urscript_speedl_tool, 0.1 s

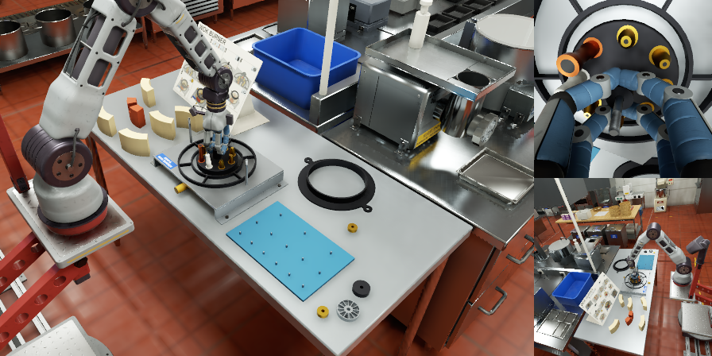R -134 913 1208, -1 100 -7, 30 7 95, 0, tips 20 -6 145, 18 1 142, -18 3 144, -18 -3 145. Base. Camera 1012, 2 65 76, 100 -3 0

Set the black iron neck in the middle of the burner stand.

speedl(in_tool([0.005, 0.000, 0.003, 0.00, 0.00, 0.00]), a=5)
rq_move(255)
set_thumb([0.000, 0.000, 0.000])
set_index([0.000, 0.000, 0.000])
set_middle([0.000, 0.000, 0.000])
set_ring([0.000, 0.000, 0.000])
set_base([0.000, 0.000, 0.00])
